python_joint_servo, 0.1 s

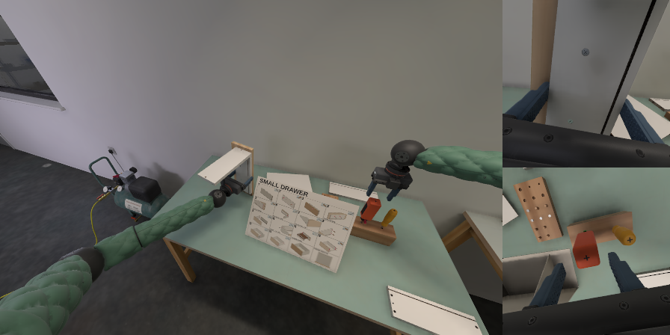R joints 108 78 -122 113 -93 75 55, 642 -530 261, 0 0 -100, -35 -94 0, 64. L joints 39 35 -63 93 -60 -16 -71, 892 39 155, 82 -58 0, -58 -82 0, 100. Torso joints 831. Base. Camera 150 -4 802, 78 0 -62, 0 -100 0
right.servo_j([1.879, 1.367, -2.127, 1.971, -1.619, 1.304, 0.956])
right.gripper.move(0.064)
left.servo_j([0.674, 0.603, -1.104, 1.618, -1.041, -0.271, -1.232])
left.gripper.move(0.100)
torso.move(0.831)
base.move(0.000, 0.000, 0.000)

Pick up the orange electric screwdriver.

right.servo_j([1.859, 1.363, -2.131, 1.969, -1.637, 1.281, 0.967])
left.servo_j([0.677, 0.605, -1.108, 1.619, -1.037, -0.273, -1.236])
left.gripper.move(0.090)
